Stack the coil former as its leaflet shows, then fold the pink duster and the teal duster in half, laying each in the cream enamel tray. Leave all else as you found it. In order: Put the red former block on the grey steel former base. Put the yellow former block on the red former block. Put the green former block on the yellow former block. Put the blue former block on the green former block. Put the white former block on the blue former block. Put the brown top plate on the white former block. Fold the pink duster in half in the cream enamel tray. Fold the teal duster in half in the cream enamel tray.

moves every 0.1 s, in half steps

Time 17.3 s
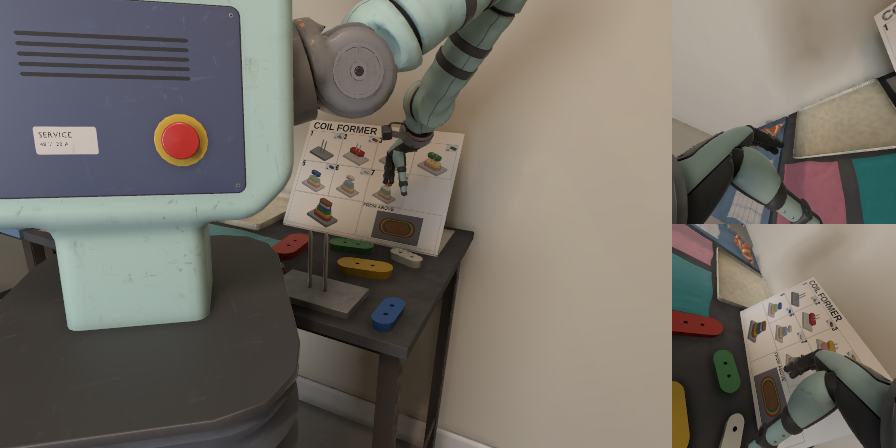C520 R539560477500600500478500598081t513490603i518589604m503590605e566459412 L408525500500600500522500402081t513510603i518411604m503410605e367522437

R499496496 L499496496
R488500490t500506501i500494501m500494500
R471506481t500508501i500491501 L497498497
R446516469t500510503i500493502
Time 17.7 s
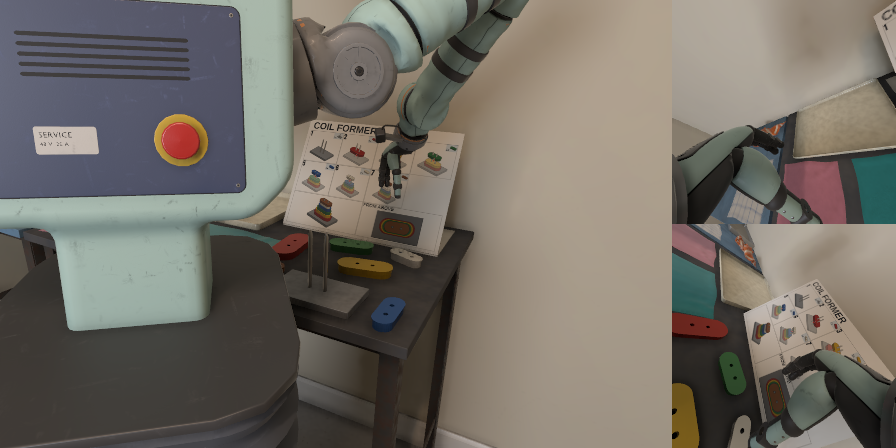C520 R534561474500600500478500598075t513496604i518582606m503585605e567460413 L408525500500600500522500402081t513510603i518411604m503410605e367522437

R418526454501498501500t500503500i500498500
R399534458498488507500t500503500i500498500m500495500
R396540475495474513500t500510500i500494500m500496500
R400544502490458521500t500500499i500500499m500498500
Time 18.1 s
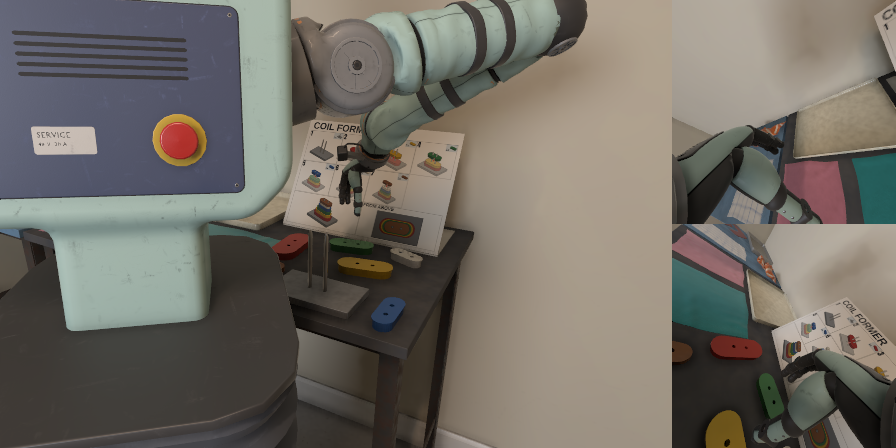C520 R512570468494600496465501594064t513503605i518578606m503580605e577484414 L408525500500600500522500402081t513510603i518411604m503410605e367522437

R397548529484442529500t500503500i500498500m500498500
R407546553481434532500t500496499i500502499
R427536572479436528500
R440528582480442525500i500501500
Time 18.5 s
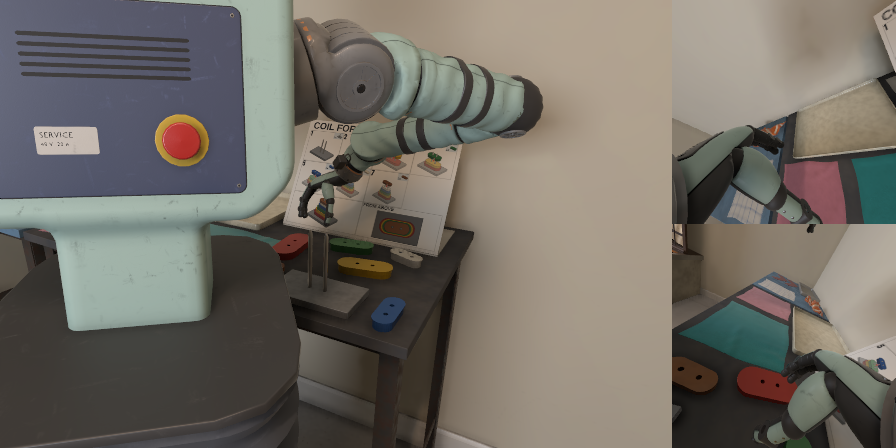C520 R494580480480594474425503567066t513500604i518579605m503579605e574513427 L408525500500600500522500402081t513510603i518411604m503410605e367522437

R448532579478444523500
R457536571478448518500
R472530546486466511500
R485522519493484504500
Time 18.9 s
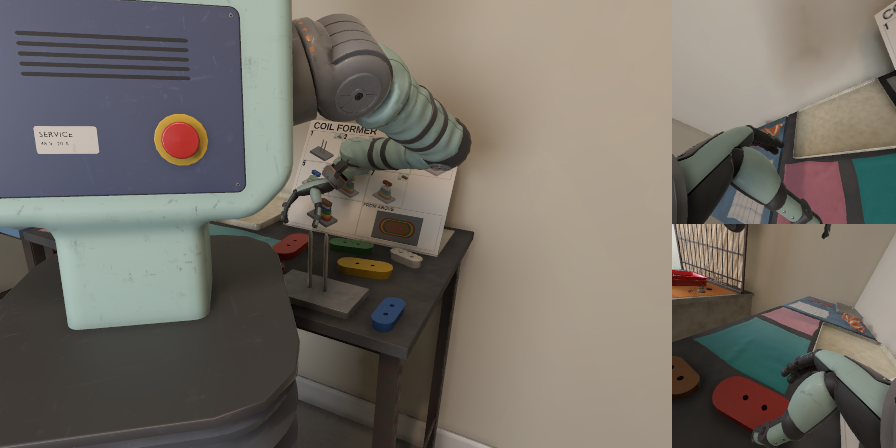C520 R486588493480586454408500539067t513500604i518579605m503579605e554531444 L408525500500600500522500402081t513510603i518411604m503410605e367522437

R496510504
hold
hold
hold
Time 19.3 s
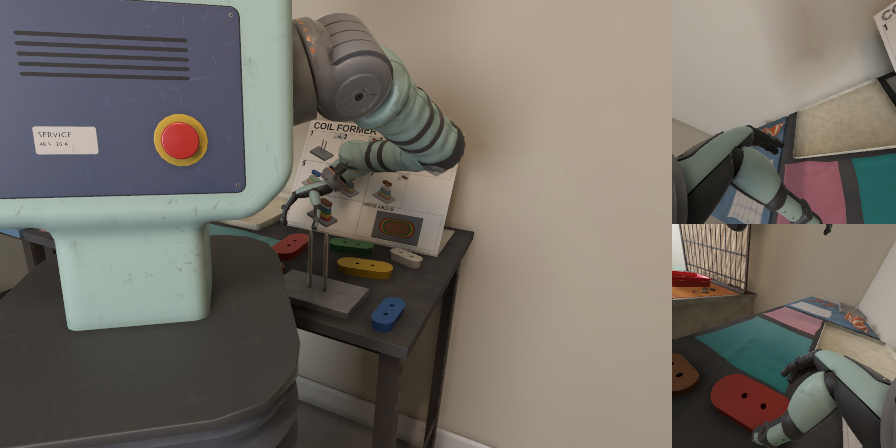C520 R486588493481587454408500538067t513500604i518579605m503579605e552533446 L408525500500600500522500402081t513510603i518411604m503410605e367522437

hold
hold
hold
R499494496
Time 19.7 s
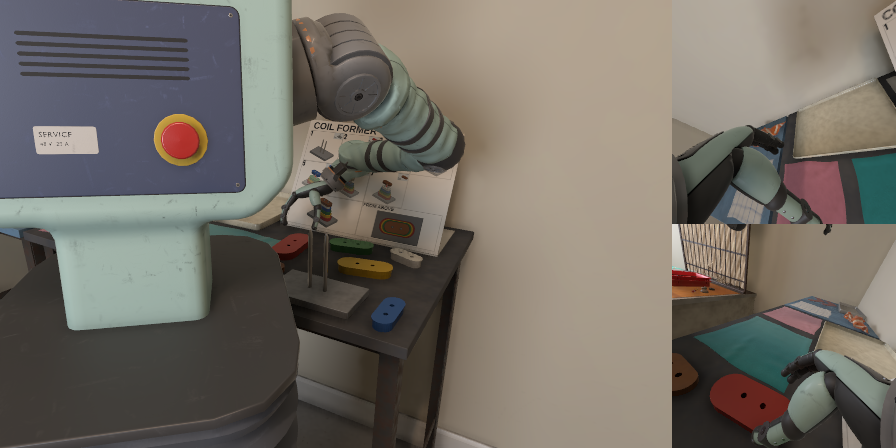C520 R486589493481587454408500538067t513500604i518579605m503579605e552533446 L408525500500600500522500402081t513510603i518411604m503410605e367522437

hold
hold
hold
R497502494
R496510493
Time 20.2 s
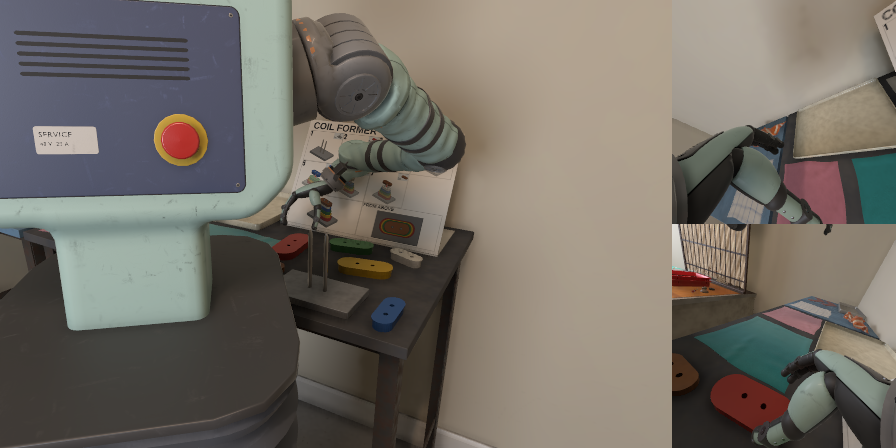C520 R486589493481587454408500538067t513500604i518579605m503579605e552533445 L408525500500600500522500402081t513510603i518411604m503410605e367522437

R492518488
R490524484
R492524483
R493522481
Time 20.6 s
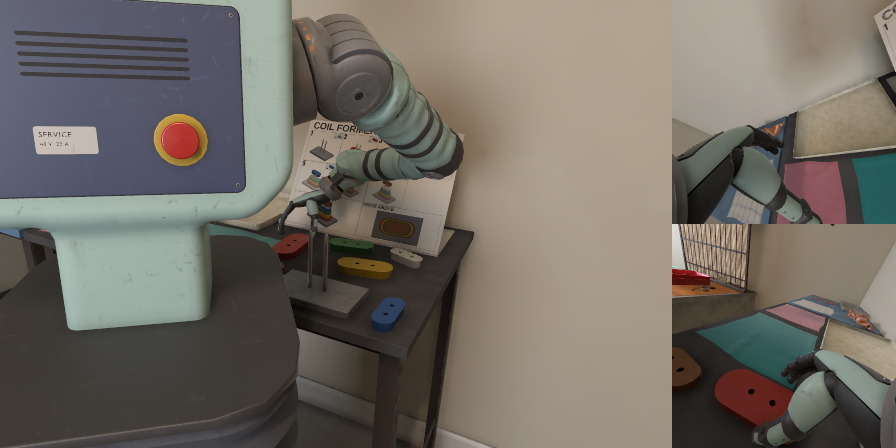C520 R485594490481587454408500538067t513500604i518579605m503579605e551536444 L408525500500600500522500402081t513510603i518411604m503410605e367522437

R495516486
R496508490
R496502493
hold
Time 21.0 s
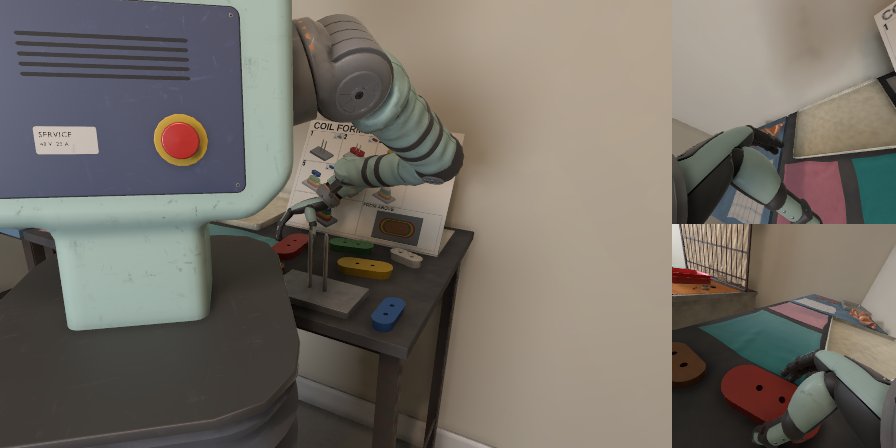C520 R484597488481587454408500538067t513500604i518579605m503579605e551537443 L408525500500600500522500402081t513510603i518411604m503410605e367522437

R499498499
hold
hold
R500498497
R500500497
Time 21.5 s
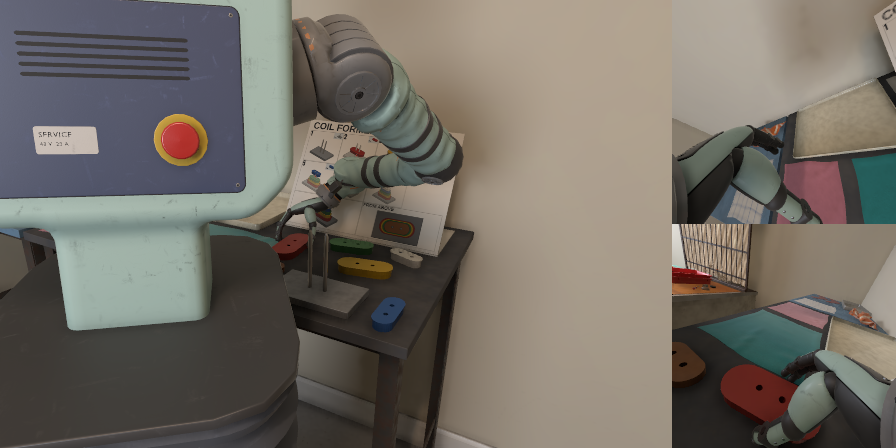C520 R484598488481587454408500538067t513500604i518579605m503579605e551538443 L408525500500600500522500402081t513510603i518411604m503410605e367522437

R499502499
R497502497
R497502497
R500502497
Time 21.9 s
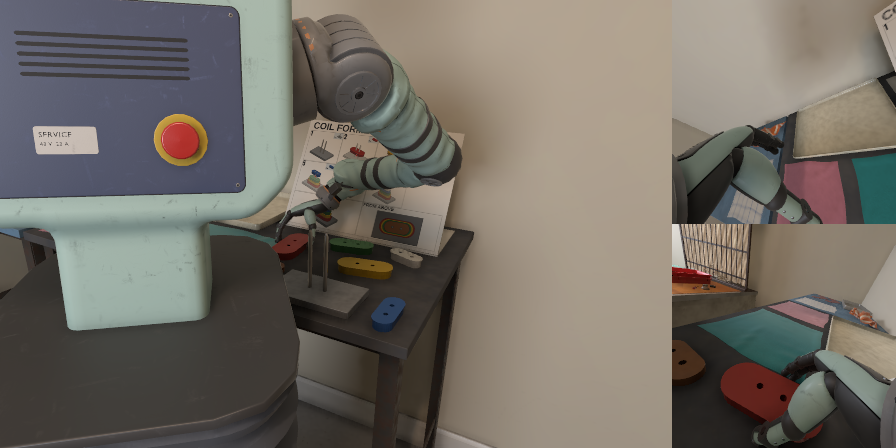C520 R484599488481587454408500538067t513500604i518579605m504579605e551538443 L408525500500600500522500402081t513510603i518411604m503410605e367522437

R500504497
R500504497
R500496497
hold
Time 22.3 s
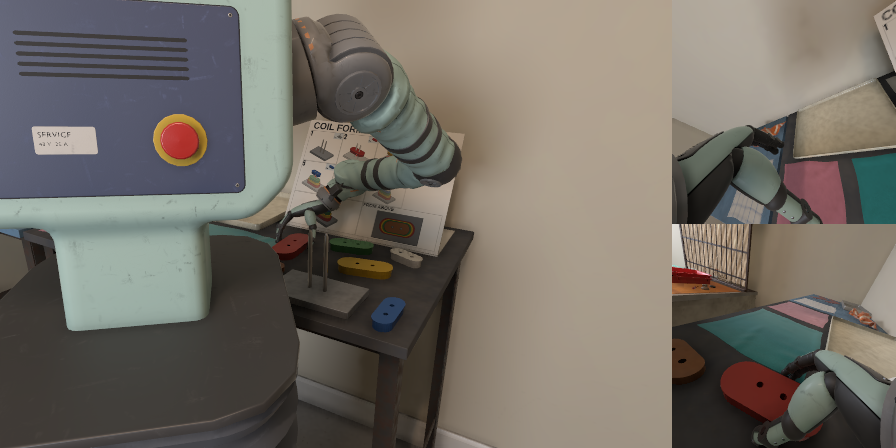C520 R484599488480587454408500538067t513500604i518579605m504580605e551538443 L408525500500600500522500402081t513510603i518411604m503410605e367522437

hold
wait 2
Rm499500501
hold
R499494499m499500500
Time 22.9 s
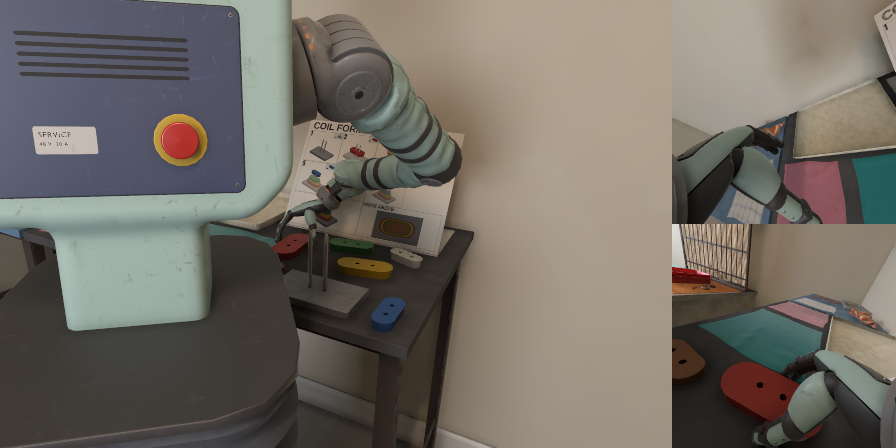C520 R484599488481587454408500538067t513500604i518579605m504579606e551538443 L408525500500600500522500402081t513510603i518411604m503410605e367522437

hold
hold
R497498497t500505501i500497500m500497500
Rt500507500i500496500m500495500
R500498497i500496500
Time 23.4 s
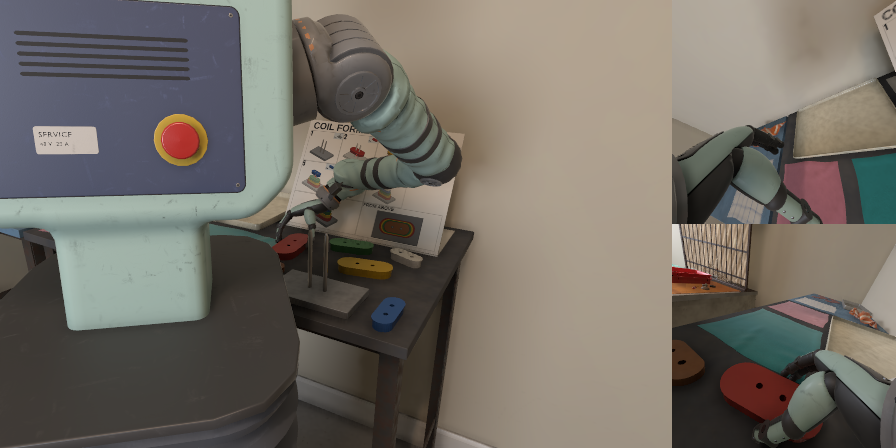C520 R484599488481587454408500538062t513503605i518577605m503578605e551538443 L408525500500600500522500402081t513510603i518411604m503410605e367522437

R500498497500498500500t500504500i500496500m500495500
Rt500501500i500496500m500495500
Rt500499500i500496500
Ri500501500m500495500
Ri500501500m500495500
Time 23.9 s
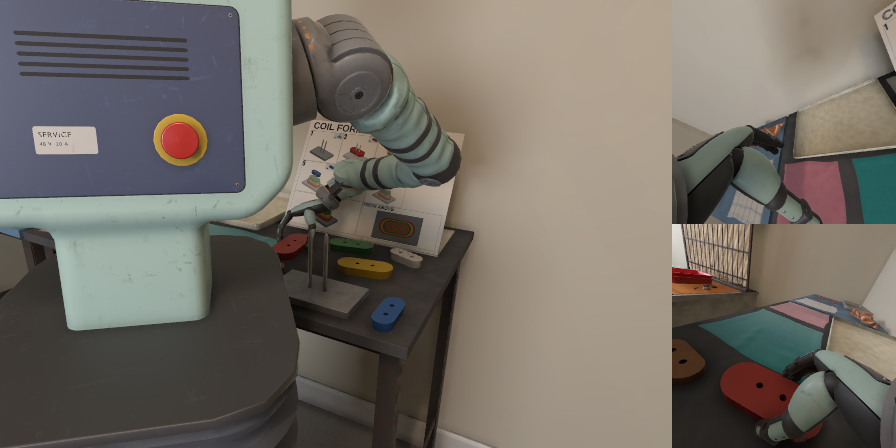C520 R484599489481587454407500538056t513505604i518573605m503573605e550538443 L408525500500600500522500402081t513510603i518411604m503410605e367522437

Rm500495500
Rt500501500m500495500
Rm500499500
Rt500508500i500496500m500498499
Rt500515499i500492500m500496499
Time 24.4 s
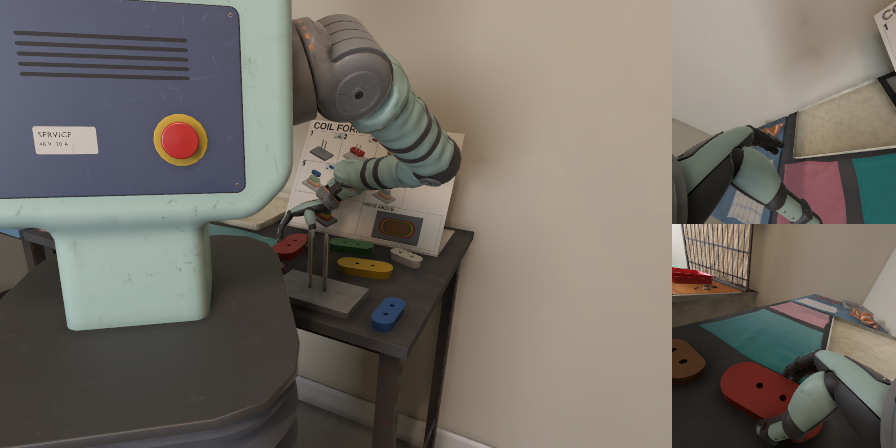C520 R484599488481587454407500537053t513506604i518573605m504571605e550538443 L408525500500600500522500402081t513510603i518411604m503410605e367522437

Rt501518499i500489500m500494499
Rm500493499
Rt501516498i500488499m500491499
hold
Rm500491499
hold
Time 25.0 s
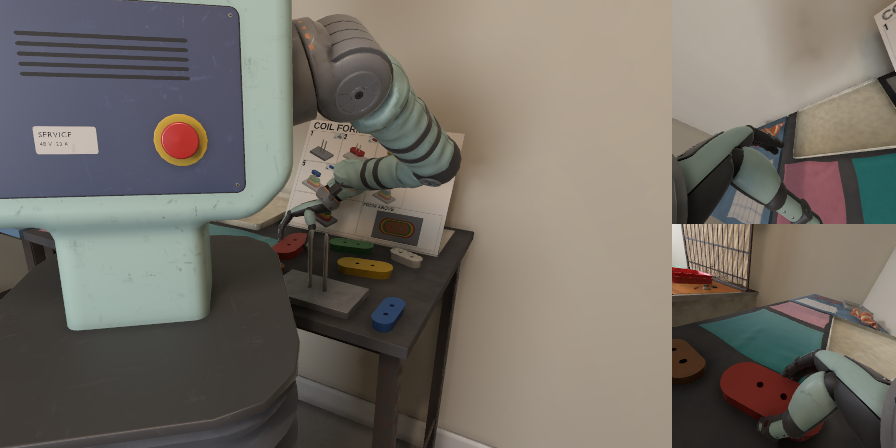C520 R484599488481587454407500537049t512509604i518571605m504570605e550538443 L408525500500600500522500402081t513510603i518411604m503410605e367522437

R500494497
R500480497
R497460497
R497432497
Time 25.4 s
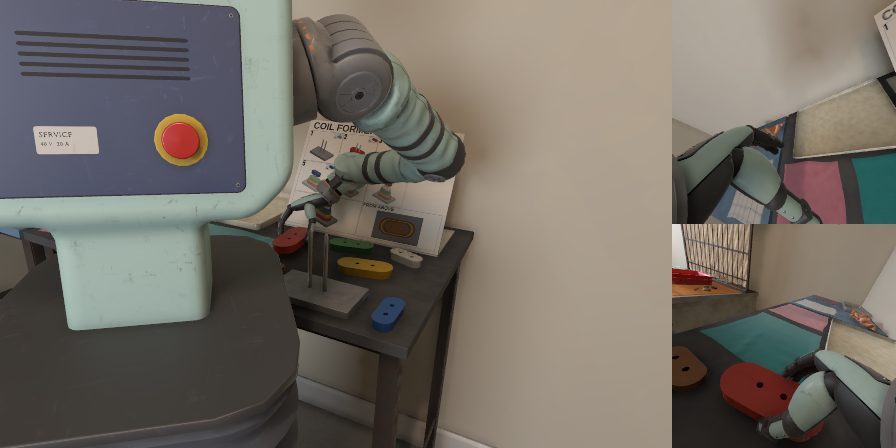C520 R484593488481587454407500538049t512508604i518571605m504569605e552536443 L408525500500600500522500402081t513510603i518411604m503410605e367522437

R499414499
R499422499
R499444499
R497468497
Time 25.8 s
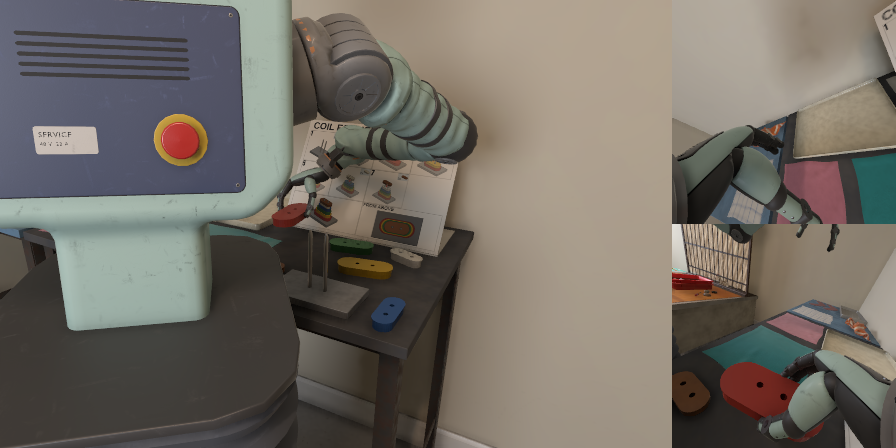C520 R484579488481587454407500538049t512508604i518571605m504569605e556528444 L408525500500600500522500402081t513510603i518411604m503410605e367522437

Rt502517498m500493499
hold
hold
hold
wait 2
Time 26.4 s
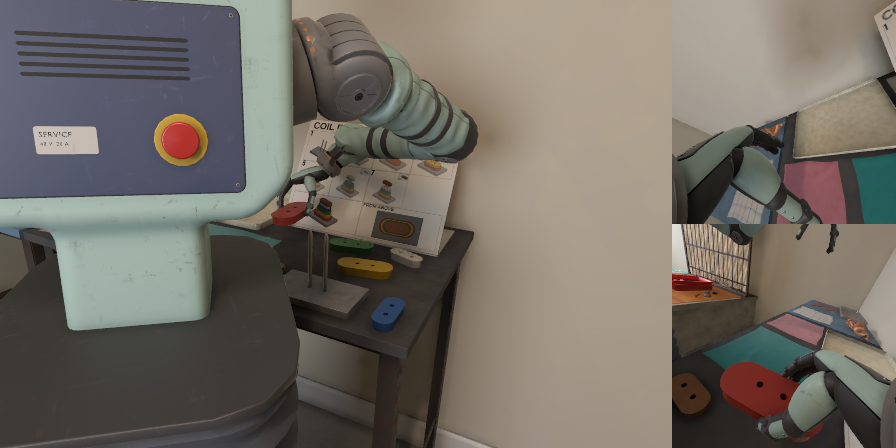C520 R484579488481587454407500537049t513509604i518571605m504569605e557528444 L408525500500600500522500402081t513510603i518411604m503410605e367522437

hold
B500500499
B498500493
B495501481
B492501469
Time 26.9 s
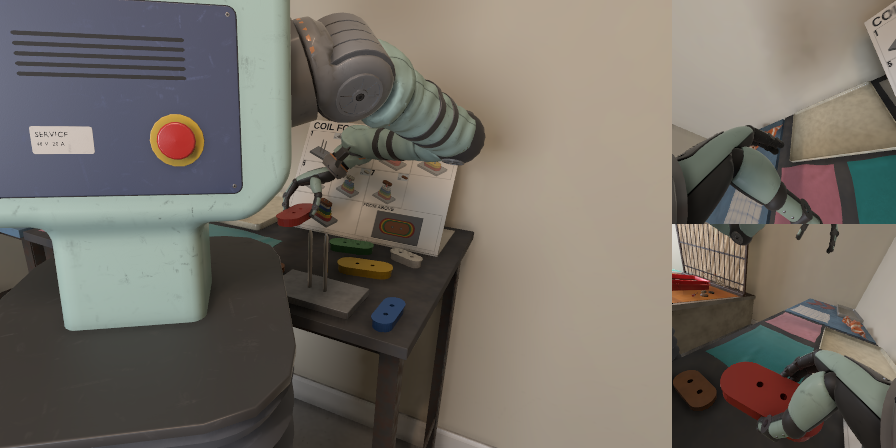C520 R488579486479586454409500541049t513509604i518571605m504569605e559528440 L414525501500600499518500402081t513510603i518411604m503410605e369522438

B488502458
R500496494 B485502448
B484503439
B482503432
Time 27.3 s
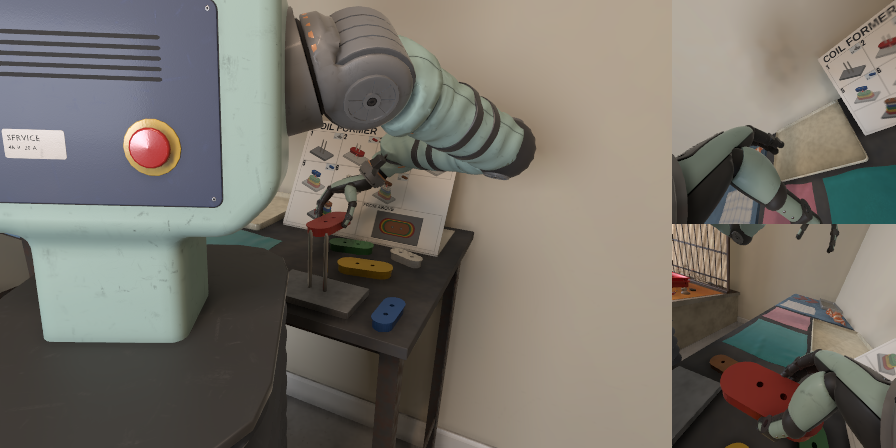C520 R509579470472587459417500556049t513509604i518571605m504569605e569528416 L438525498500600500501500400081t513510603i518411604m503410605e381522444

B481504428
B480504426
B480504426
B481503428
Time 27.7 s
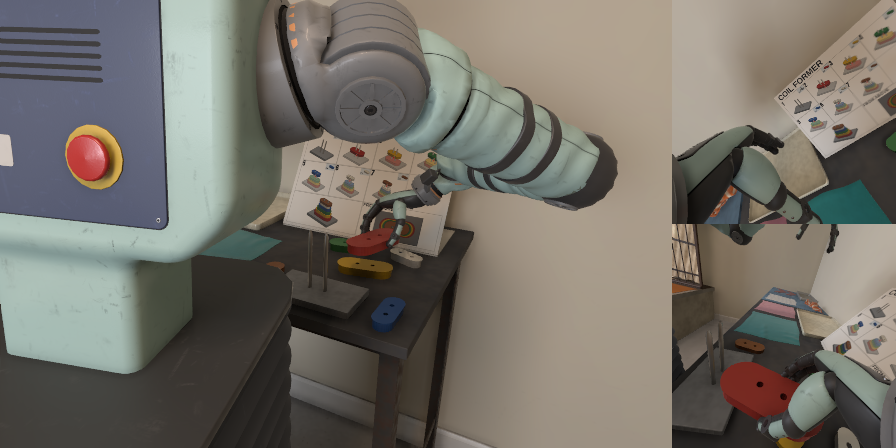C520 R530579446463587466432500573049t513509604i518571605m504569605e577528380 L467525489500600500478500402081t513510603i518411604m503410605e400522449

B482503433
B484503439
B486503447
B488502457
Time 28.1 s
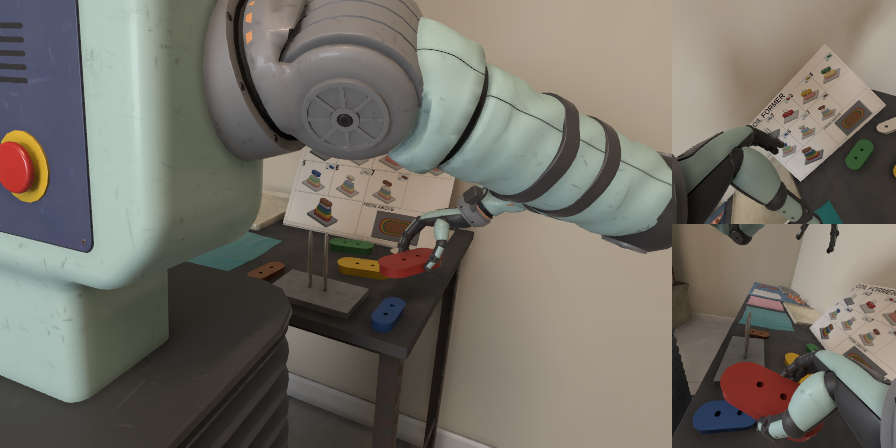C520 R543579424458587473446500584049t513509604i518571605m504569605e577528348 L489525477500600500461500408081t513510603i518411604m503410605e417522450

B491501468
B495501480
B498500492
hold
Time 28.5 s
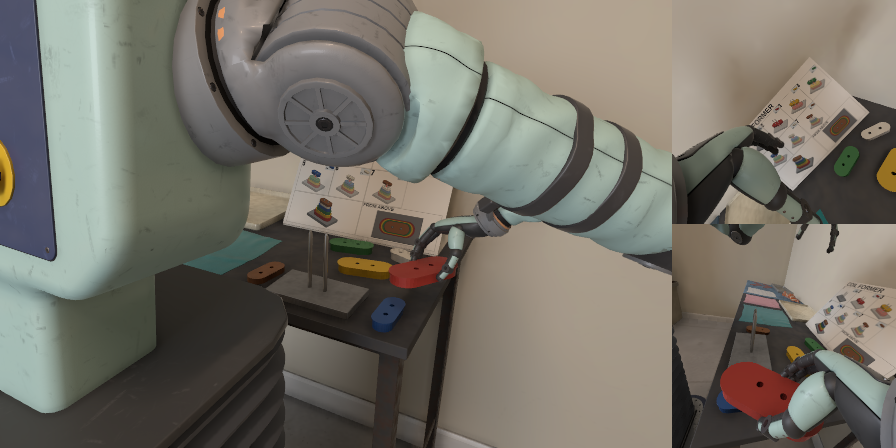C520 R546579417456587476451500587049t513509604i518571605m504569605e576528337 L495525473500600500457500410081t513510603i518411604m503410605e423522449

hold
hold
hold
R489478500500504500500
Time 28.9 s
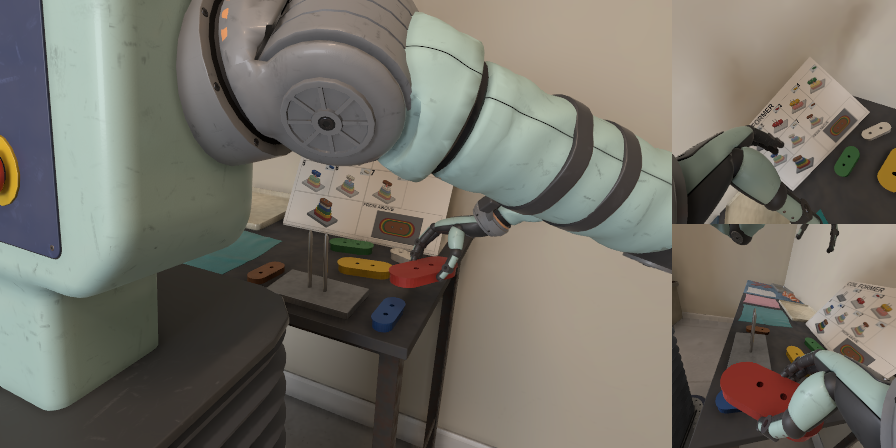C520 R546579417456586475451500587049t513509604i518571605m504569605e576528337 L495525473500600500457500410081t513510603i518411604m503410605e423522449

R480456502500512500500
R467428506500520500500
R454406510503526500500
R444400514503532500500
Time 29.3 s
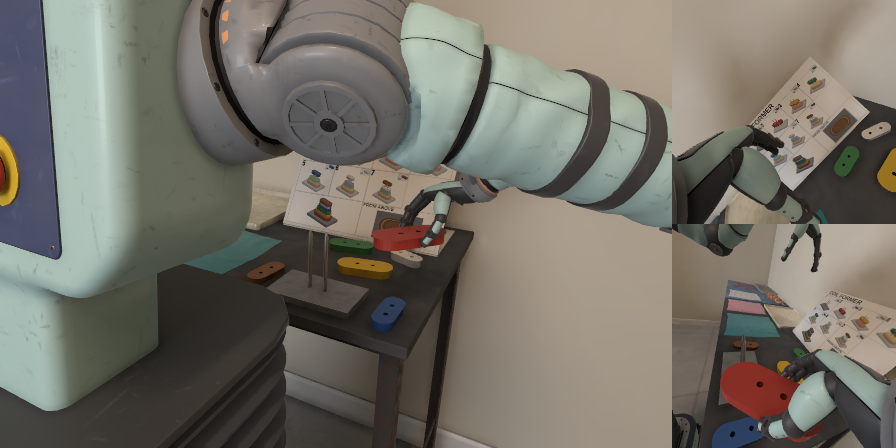C520 R538562419453587484467499594049t513509604i518571605m504569605e579520333 L495525473500600500457500410081t513510603i518411604m503410605e423522449

R435408515501540501500
R420436518501550501500
R406468520501556501500
R399500521503560500500
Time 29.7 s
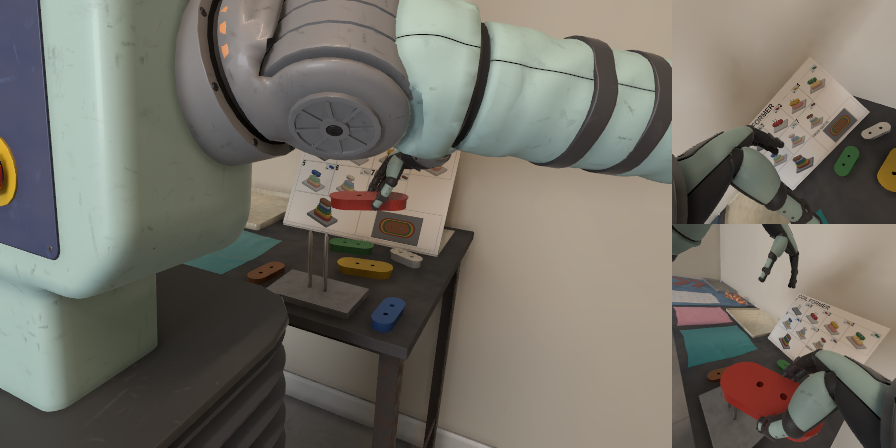C520 R520552424451587503505499600049t513509604i518571605m504569605e580511335 L495525473500600500457500410081t513510603i518411604m503410605e423522449

R396526524504562502500
R412542523506554503500
R432550518506544500500
R457544510501528499500
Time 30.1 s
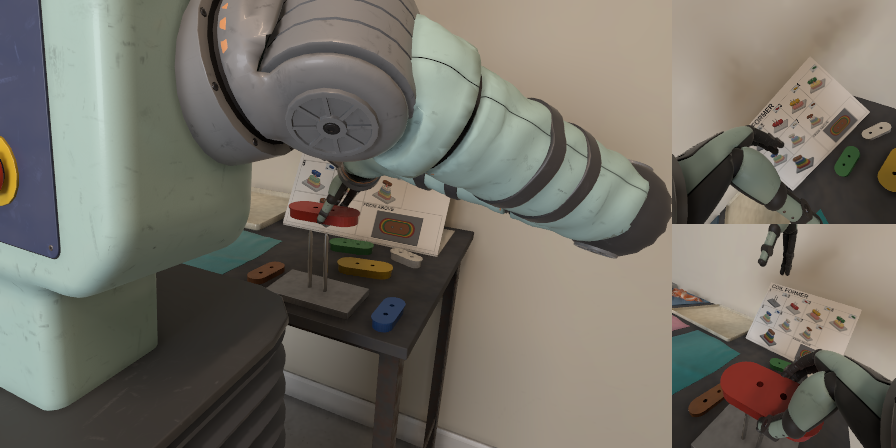C520 R503561430456586524541495591049t513509604i518571605m504569605e572531350 L495525473500600500457500410081t513510603i518411604m503410605e423522449

R479528504501512499500
R490514498500504500500
R497504497
hold
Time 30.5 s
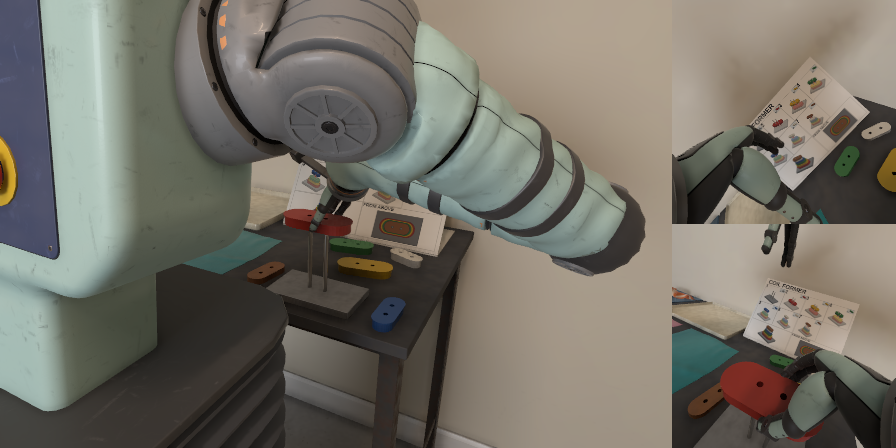C520 R502564430456586526544495590049t513509604i518571605m504569605e569536352 L495525473500600500457500410081t513510603i518411604m503410605e423522449

hold
hold
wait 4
R500498500499502499500
R500502500497504497500
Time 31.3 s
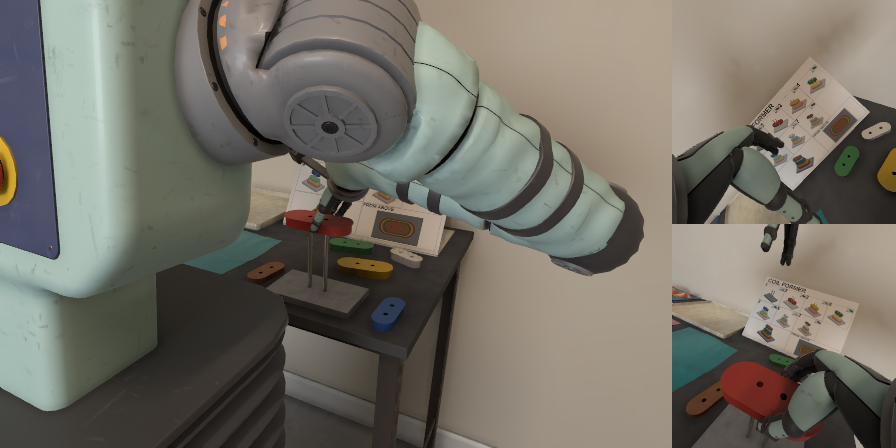C520 R502565430457587525545496589049t513509604i518571605m504569605e569536352 L495525473500600500457500410081t513510603i518411604m503410605e423522449

R500504500
R499506499
R499506499
R499508499
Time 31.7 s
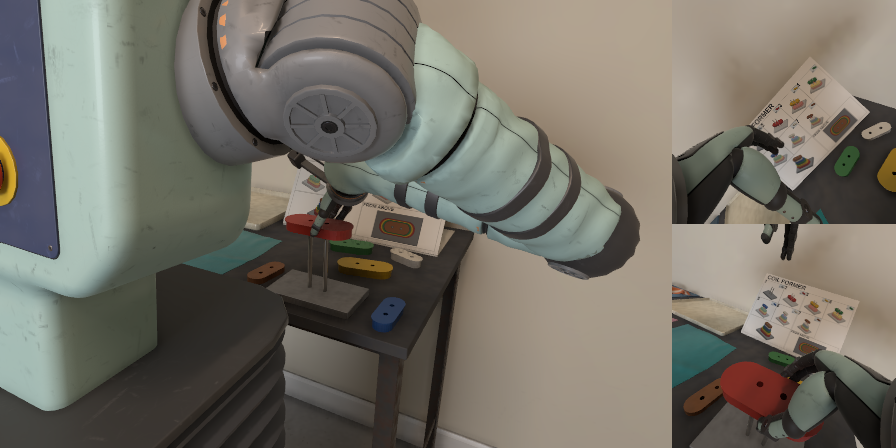C520 R502567431458587525545496589049t513509604i518571605m504569605e568537352 L495525473500600500457500410081t513510603i518411604m503410605e423522449

R499508499
R499506499
hold
hold
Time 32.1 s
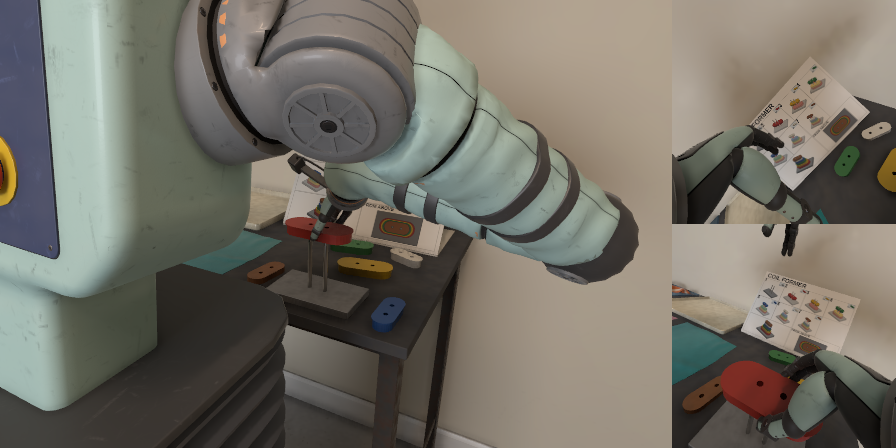C520 R502569431458587525545496589049t514509604i518571605m504569605e568538351 L495525473500600500457500410081t513510603i518411604m503410605e423522449

R497500497
R497508497
R499520499
R499540499
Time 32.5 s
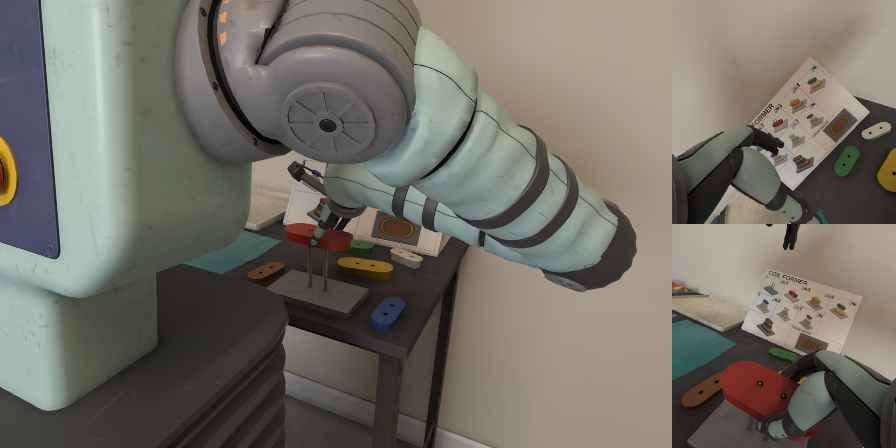C520 R502573431458587525545496589049t514509604i518571605m504569605e567540350 L495525473500600500457500410081t513510603i518411604m503410605e423522449

R499558499
R500570497
R500572497e483528485
R499562499e486522491
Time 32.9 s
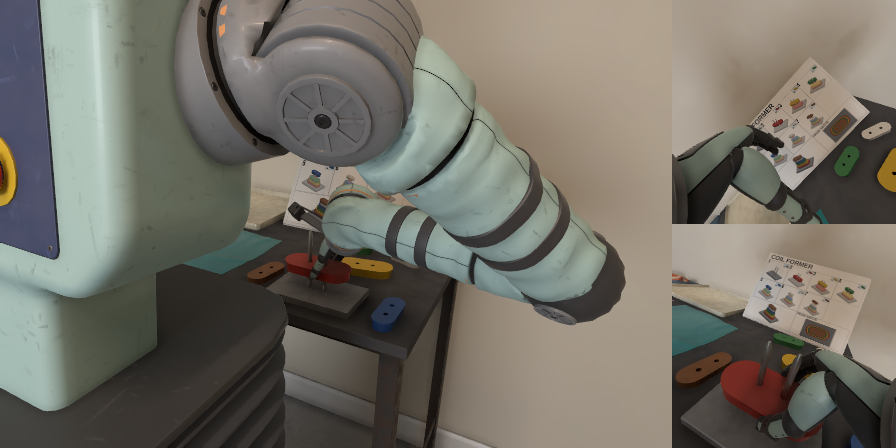C520 R502589431458587525545496589049t514509604i518571605m504569605e563547346 L495525473500600500457500410081t513510603i518411604m503410605e423522449

R499548499e489518494
R500530497t499516498
R500512497t499512499i500492500m500495500
R499502499t500504500i500497500m500498500
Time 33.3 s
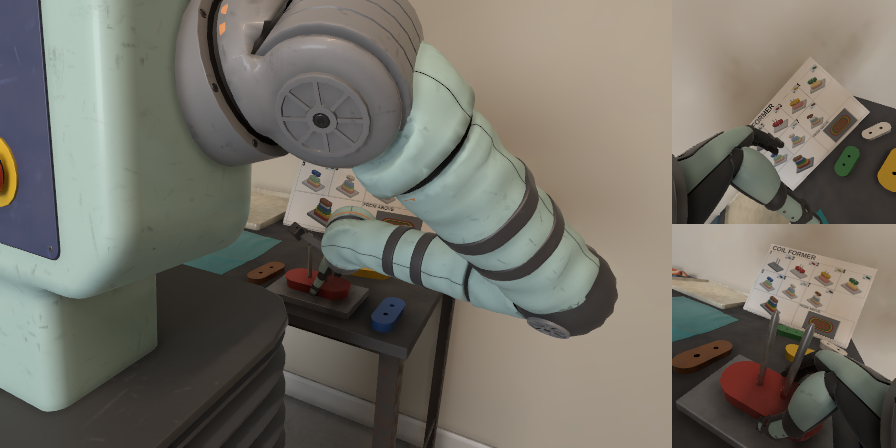C520 R502595431458587525545496589050t513509604i518572605m504570605e562550345 L495525473500600500457500410081t513510603i518411604m503410605e423522449

Rt500499500i500501500m500501500
Rt501499500i500501500m500501500
Rt501498500i500502500m500502500
Ri500502500m500502500
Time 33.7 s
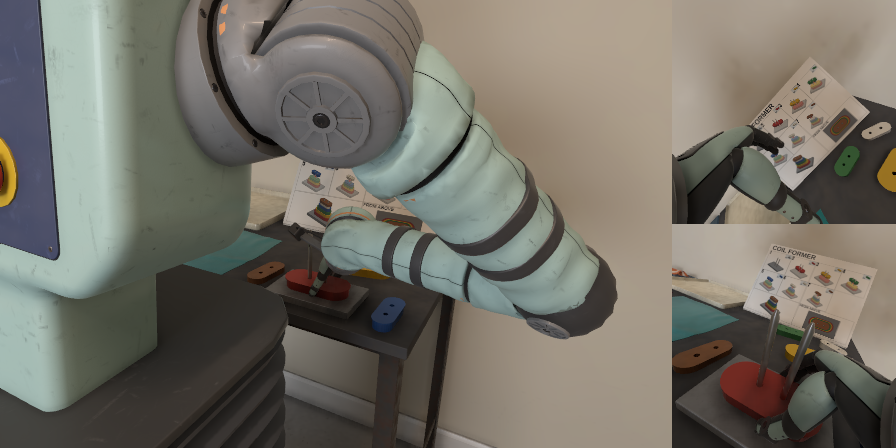C520 R502595431458587525545496589054t514506604i518574605m504571605e561550345 L495525473500600500457500410081t513510603i518411604m503410605e423522449

Rt500494500i500505500m500506500
Rt499494500i500505500m500506500
Rt499495500i500502500
Rt499499500
hold
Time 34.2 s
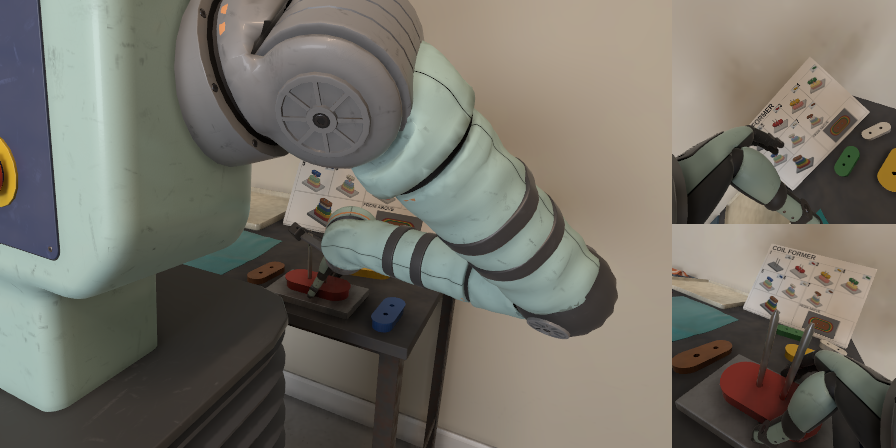C520 R502595431458587525545496589064t513500604i518577605m504577605e562550345 L495525473500600500457500410081t513510603i518411604m503410605e423522449

hold
R503484494
R513470490t500501500
R529452487t500506500i500497500m500498500
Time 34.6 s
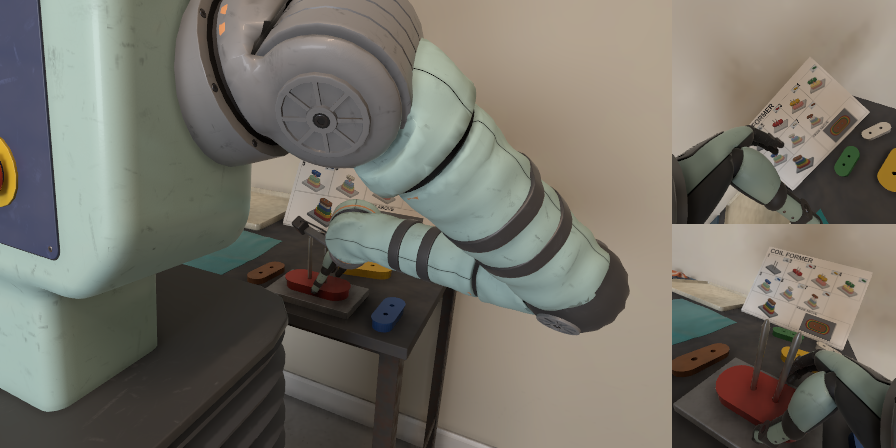C520 R505591429458587525545496589064t513501604i518577605m504578605e563548344 L495525473500600500457500410081t513510603i518411604m503410605e423522449

R547436483500498500500t500502500i500499500m500499500
R567434483497496500500
R584438489497492500500e556400472
R590448505499490501500t500499500e547396477
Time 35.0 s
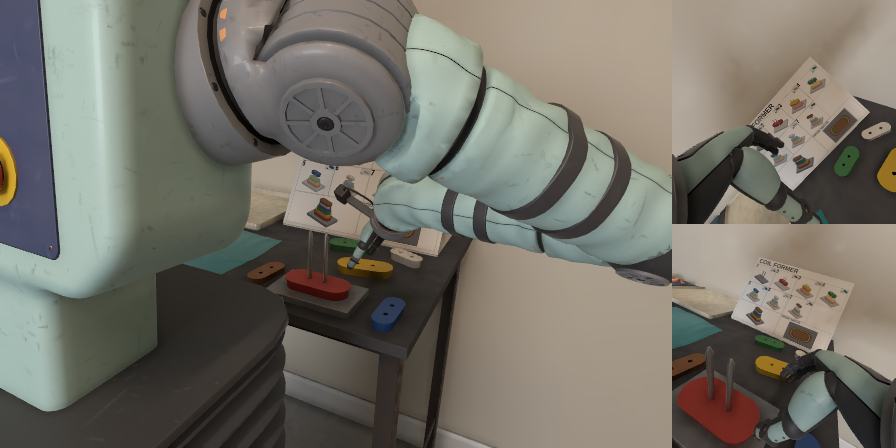C520 R521577427457587522541497591060t513503604i518576605m504577605e574532338 L495525473500600500457500410081t513510603i518411604m503410605e423522449

R589460523499488501500
R572480553499486501500
R550502576499486501500
R519524590499488501500
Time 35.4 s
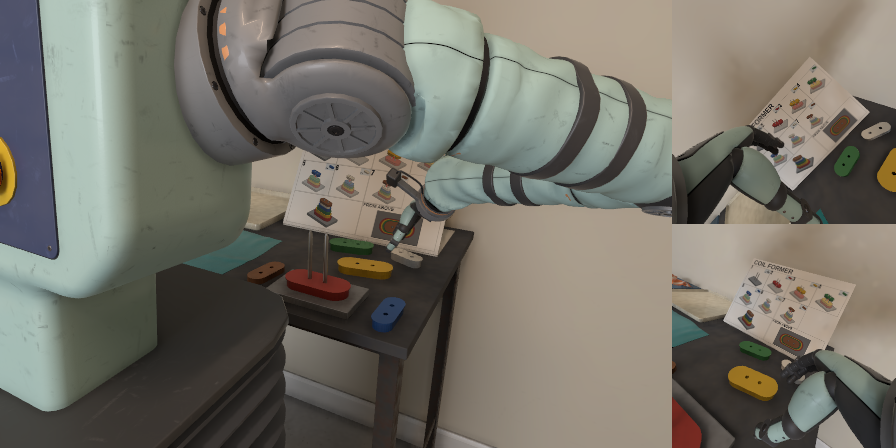C520 R535576440453587516532499595061t513503604i518576605m504577605e578518343 L495525473500600500457500410081t513510603i518411604m503410605e423522449

R495538593500490500500
R481548579499492499500
R477550560
R484540535501498499500
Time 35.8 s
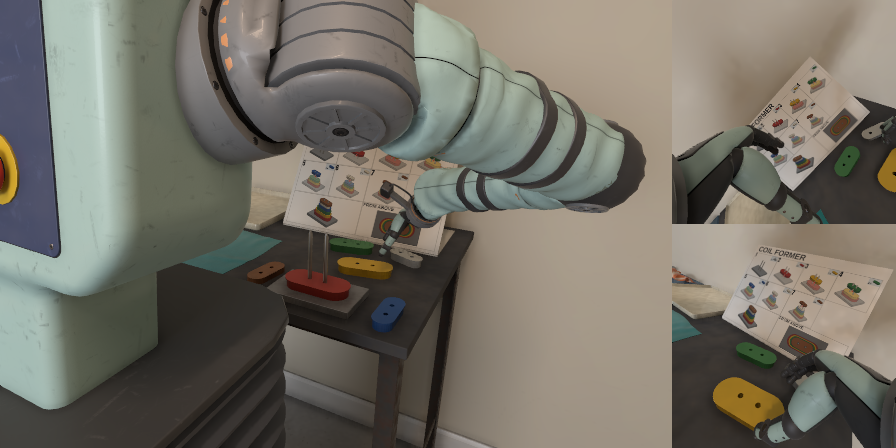C520 R533586456452587513527500596061t513503604i518576605m504577605e571523360 L495525473500600500457500410081t513510603i518411604m503410605e423522449

R490528512
hold
hold
R496500498
